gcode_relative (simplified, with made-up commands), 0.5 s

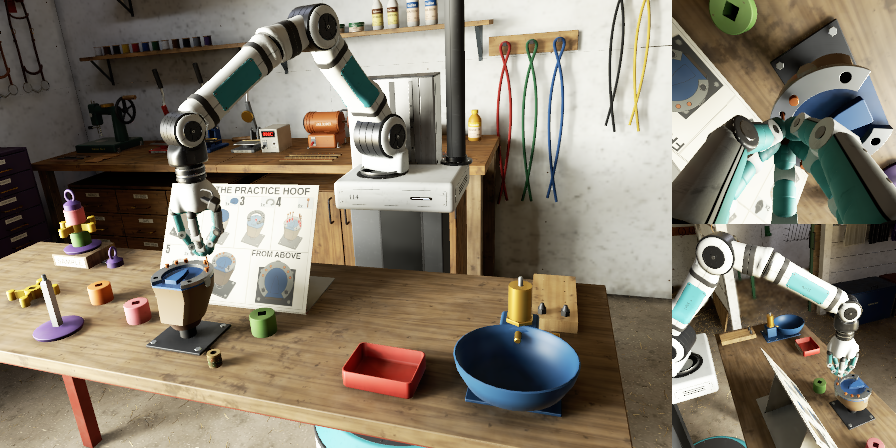R 587 -241 194, 0 0 -100, 5 -100 0, 5, tips 0 -9 147, 9 -2 148, 5 9 148, -6 10 148, -11 -2 147. Base. Camera 1463 436 596, -87 -37 -33, -36 93 -9

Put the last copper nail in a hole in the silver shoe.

G91 G1 X0.3 Y-0.5 Z-7.1 A0.1 B0.4 C0.0 S0.0
M100 (index) -2.7 0.9 -1.7
M100 (middle) -1.1 -1.5 -2.0
M100 (ring) 1.9 -1.9 -1.9
M100 (little) 1.9 2.0 -1.7
